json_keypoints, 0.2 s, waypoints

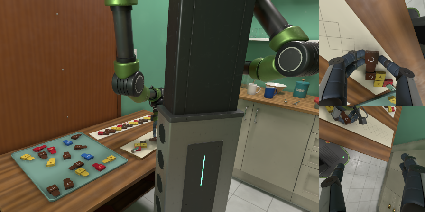R 202 -179 244, 56 0 -83, 72 -49 48, 126, tips 0 -75 146, 12 74 147, -12 74 147. L 303 -1 49, 0 0 -100, -99 14 0, 28, tips 0 23 145, 12 -23 146, -12 -23 147. Base. Camera -675 320 570, 90 -30 -31, -30 -95 5
{"right": {"points": [135.1, -179.2, 343.2, 149.5, -142.7, 208.3, 254.9, -214.9, 279.1], "thumb": [0.0, -74.9, 145.6], "index": [11.5, 73.7, 146.7], "middle": [-11.5, 73.7, 146.7]}, "left": {"points": [302.2, -0.9, 169.3, 278.6, 2.8, 49.2, 326.5, -4.2, 49.3], "thumb": [0.0, 22.8, 145.4], "index": [11.5, -22.8, 146.3], "middle": [-11.5, -22.6, 146.6]}, "base": [0.0, 0.0, 0.000]}

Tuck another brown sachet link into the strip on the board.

{"right": {"points": [135.2, -179.4, 343.2, 149.5, -142.8, 208.3, 255.0, -215.0, 279.0], "index": [11.5, 73.6, 146.8], "middle": [-11.5, 73.6, 146.8]}, "left": {"points": [301.7, 4.2, 157.0, 285.4, 7.1, 37.0, 318.7, 2.0, 37.1], "thumb": [0.0, 18.0, 144.3], "index": [11.5, -19.1, 145.5], "middle": [-11.5, -18.8, 145.8]}, "base": [-0.1, -0.2, 0.000]}
